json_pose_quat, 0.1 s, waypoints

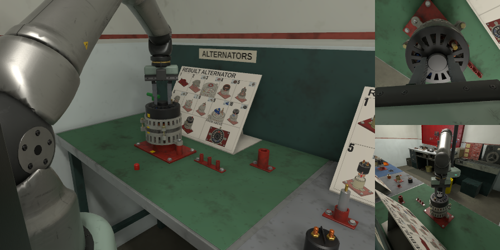R 617 -310 186, 0 0 -100, -24 -97 0, 36. Base. Camera -272 -118 404, 90 -29 -32, -31 -95 -1
{"arm": {"position": [0.617, -0.310, 0.186], "rotation": [0.000, 0.993, -0.118, -0.002], "gripper": 0.036}, "base": [0.000, 0.000, 0.000]}

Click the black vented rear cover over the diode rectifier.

{"arm": {"position": [0.616, -0.309, 0.186], "rotation": [0.001, 0.993, -0.118, 0.000], "gripper": 0.052}, "base": [0.000, 0.000, -0.001]}
